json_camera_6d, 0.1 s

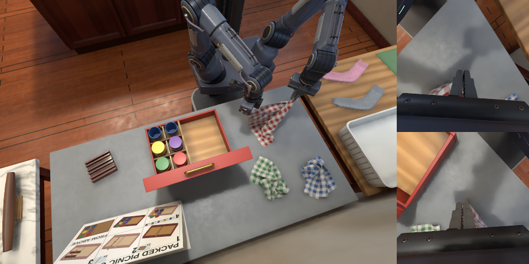R 207 -92 880, 2 38 92, 46 -82 33, 2. L 432 -158 902, 2 39 92, 89 42 -19, 2. Base. Camera 1730, -2 -38 -93
{"right": {"position": [0.207, -0.092, 0.880], "rotation": [-0.887, -0.420, 0.191, 0.461, -0.824, 0.329], "gripper": 0.002}, "left": {"position": [0.432, -0.158, 0.902], "rotation": [0.462, -0.821, 0.334, 0.887, 0.421, -0.192], "gripper": 0.002}, "base": [0.000, 0.000, 0.000]}

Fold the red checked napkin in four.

{"right": {"position": [0.199, -0.105, 0.915], "rotation": [-0.888, -0.419, 0.189, 0.460, -0.825, 0.329], "gripper": 0.000}, "left": {"position": [0.424, -0.170, 0.938], "rotation": [0.463, -0.821, 0.333, 0.886, 0.422, -0.190], "gripper": 0.000}, "base": [0.000, 0.000, 0.000]}
